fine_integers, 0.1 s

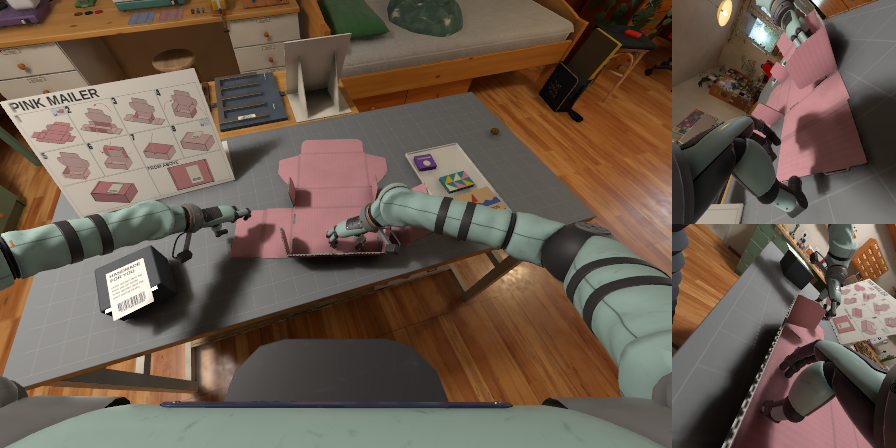R 412 -25 14, 1 0 -100, 14 99 1, 44, tips 13 12 104, 17 70 105, 4 67 105. L 463 261 27, 25 -9 -96, -52 82 -22, 31, tips 12 -9 91, 13 -70 91, 5 -37 62. Base. Head 0 55. Camera 79 2 626, 55 0 -84, 0 -100 0
41229,-2482,1434,2131,31282,79,4441,1253,1162,10369,1725,6996,10496,355,6731,10470,46267,26099,2707,-8398,27949,-2396,3125,1242,-929,9120,1268,-6953,9145,504,-3676,6217,0,0,0,17,9586

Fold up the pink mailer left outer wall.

41109,-2708,436,2086,31329,-95,4637,1234,1010,10407,1818,6913,10534,348,6920,10547,46160,26192,720,-8379,27938,-2347,3140,1217,-855,9122,1258,-7011,9193,578,-3682,6268,-5,6,3,14,9585
